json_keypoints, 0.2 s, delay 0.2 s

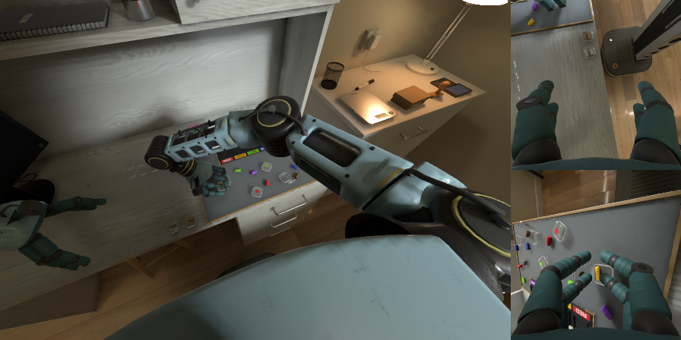R 411 -21 37, -23 -52 -82, -5 85 -53, 11, tips 19 -14 131, 19 13 131, -19 13 131, -19 -13 130. L 346 295 164, -7 -42 -91, -99 17 -1, 112, tips 19 66 131, 19 -66 131, -19 -66 131, -19 66 131. Base. Head -22 57. Camera 118 -24 563, 50 -20 -84, -37 -93 0
{"right": {"points": [438.2, 41.7, 135.9, 411.3, -33.9, 45.4, 409.8, -7.8, 29.3], "thumb": [18.6, -13.8, 131.1], "index": [18.6, 13.0, 130.6], "middle": [-18.6, 12.8, 130.7], "ring": [-18.6, -13.4, 130.1]}, "left": {"points": [353.5, 344.8, 272.8, 280.6, 305.7, 163.7, 410.4, 283.4, 164.5], "thumb": [18.6, 66.1, 131.0], "index": [18.6, -66.1, 131.0], "middle": [-18.6, -66.1, 131.0], "ring": [-18.6, 66.1, 131.0]}, "base": [0.0, 0.0, 0.000], "head": [-0.383, 0.996]}

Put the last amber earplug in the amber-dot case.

{"right": {"points": [438.6, 44.4, 138.8, 413.4, -31.6, 47.9, 411.4, -4.4, 31.4], "thumb": [18.6, -14.4, 131.1], "index": [18.6, 13.9, 130.5], "middle": [-18.6, 15.0, 130.7], "ring": [-18.6, -14.4, 131.1]}, "left": {"points": [353.5, 344.9, 272.7, 280.6, 305.7, 163.7, 410.4, 283.5, 164.4]}, "base": [0.1, 0.0, 0.000]}
